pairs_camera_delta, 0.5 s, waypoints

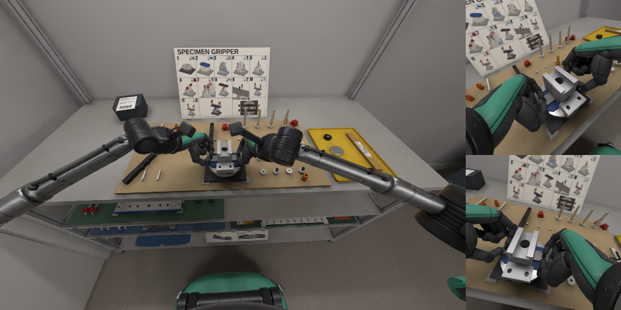R 15 11 509, -45 57 69, 10 -74 67, 3, tips 16 34 106, 18 59 107, 6 44 69, -10 41 61, -22 40 55. L -72 15 506, 43 68 59, -24 72 -65, 1, tips 18 -36 105, 19 -60 107, 7 -43 70, -10 -41 63, -22 -40 57. Base. Head -3 40. Camera 456, 1 -67 -74

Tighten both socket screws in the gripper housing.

R: position x=+2 y=-1 z=+1 rotation rx=+0.3 ry=-28.8 rz=-30.6 grip=-3 thumb thumb_x=+2 thumb_y=+4 thumb_z=+1 index index_x=+0 index_y=+1 index_z=+1 middle middle_x=+0 middle_y=+0 middle_z=+6 ring ring_x=+0 ring_y=-1 ring_z=+5 little little_x=+1 little_y=-1 little_z=+5 | L: position x=+1 y=-3 z=+1 rotation rx=+0.7 ry=-27.8 rz=-31.6 grip=-1 thumb thumb_x=+0 thumb_y=-2 thumb_z=+1 index index_x=+0 index_y=+4 index_z=+1 middle middle_x=-1 middle_y=+0 middle_z=+4 ring ring_x=+0 ring_y=+0 ring_z=+4 little little_x=+0 little_y=+0 little_z=+3 | base forward=+0 left=+0 turn_left=+0.0
